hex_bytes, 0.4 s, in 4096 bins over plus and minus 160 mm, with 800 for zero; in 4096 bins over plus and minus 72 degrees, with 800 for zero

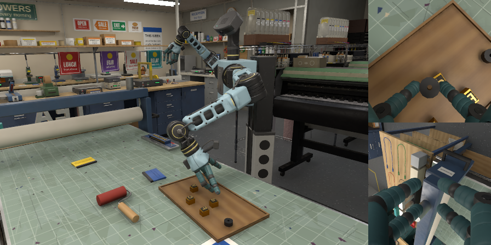R -113 59 1841, -52 82 24, 63 56 -53, 18, tips 19 -17 131, 19 17 131, -19 17 131, -19 -17 131. L 96 430 804, 56 82 -9, -15 -1 -99, 112, tips 19 92 115, 19 -92 115, -19 -19 131, -19 19 131. Base. Camera 514, -1 26 97, 100 3 0

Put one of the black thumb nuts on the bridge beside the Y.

8017FE803800800800D678008008008008008008008008008008008006193C06A58CE8016DB000800800800800800800800800800800800800800800800
